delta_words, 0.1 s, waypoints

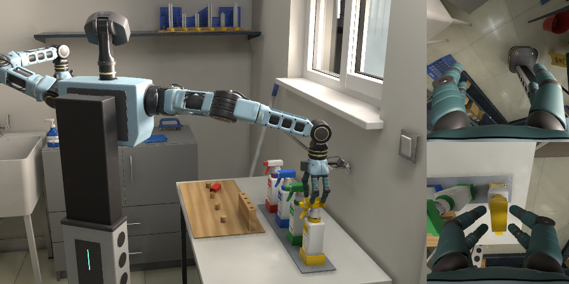R 329 595 1392, -1 100 -2, 16 -1 -99, 36, tips 18 -26 131, 19 26 131, -19 26 130, -19 -26 131. L -687 404 2080, 0 100 0, 95 0 -31, 112, tips 19 66 131, 19 -66 131, -19 -66 131, -19 66 131. Base. Camera 840, 0 28 96, 100 0 0

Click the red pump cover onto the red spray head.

R left 20 up 40 away 40 tipaway 0 close 16t500511500i500489500m500489500r500511500 L near 1 tipaway 0 B500500500
